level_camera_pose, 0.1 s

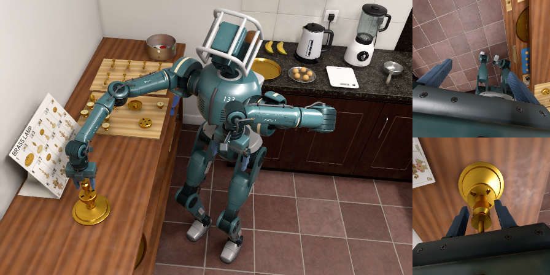R -440 1242 1015, 0 100 0, 100 0 1, 52. L 121 964 923, 0 100 0, -82 0 57, 110. Base. Camera 1407, 3 68 73, 100 -4 0
R390810504500600500600500501052 L530741481500600500418500557110 B500500500

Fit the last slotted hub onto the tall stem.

R390806504
